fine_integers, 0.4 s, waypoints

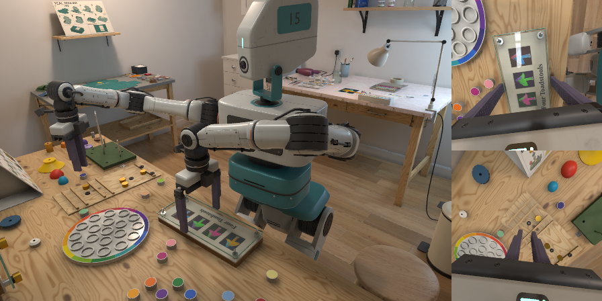R 462 -498 127, 0 0 -100, -90 -44 0, 24. L 357 -49 45, -1 -1 -100, -100 4 1, 128. Base. Camera 907 479 617, -71 -55 -43, -60 80 -3
46201,-49806,12738,26659,-16619,-74,2371,35692,-4877,4517,21696,-22558,67,12800,0,0,0

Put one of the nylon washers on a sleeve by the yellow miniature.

39692,-47478,11742,26667,-16619,-82,2671,35592,-753,9192,22888,-21384,13,12800,62,-13,-8
